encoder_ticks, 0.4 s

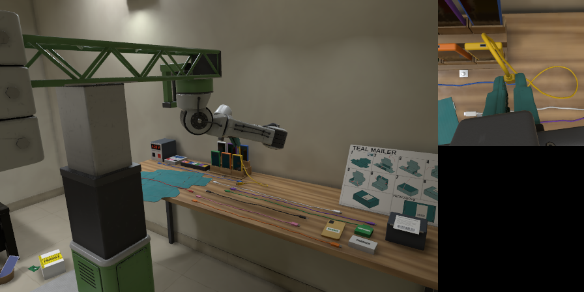R joints 39 72 -94 132 41 -101 78, 826 127 234, 54 -3 -84, 12 -99 11, 12. Torso joints 438. Base. Camera -518 -714 626, 79 57 -25, 58 -82 -3
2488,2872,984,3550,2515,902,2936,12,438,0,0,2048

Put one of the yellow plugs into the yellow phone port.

2409,2823,946,3411,2366,990,3018,0,437,0,0,2048
